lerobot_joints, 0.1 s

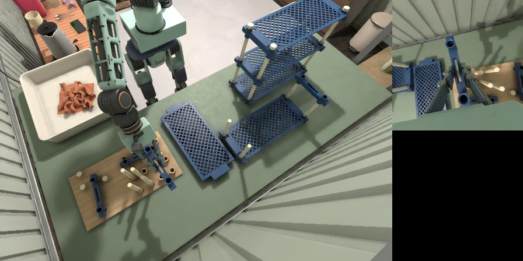R joints 41 45 14 79 15 33 -47, 668 -301 1044, 50 4 -87, 7 -100 0, 22. Torso joints 444. Base. Camera 887 -286 1738, -34 23 -91, 53 84 1
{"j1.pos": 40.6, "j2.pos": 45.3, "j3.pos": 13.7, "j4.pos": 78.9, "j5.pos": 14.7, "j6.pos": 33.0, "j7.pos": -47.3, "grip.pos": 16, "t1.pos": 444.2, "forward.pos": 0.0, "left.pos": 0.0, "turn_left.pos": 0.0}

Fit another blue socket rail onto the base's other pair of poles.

{"j1.pos": 35.2, "j2.pos": 42.0, "j3.pos": 12.4, "j4.pos": 84.6, "j5.pos": 14.5, "j6.pos": 28.9, "j7.pos": -42.2, "grip.pos": 1, "t1.pos": 444.2, "forward.pos": 0.0, "left.pos": -0.1, "turn_left.pos": 0.0}
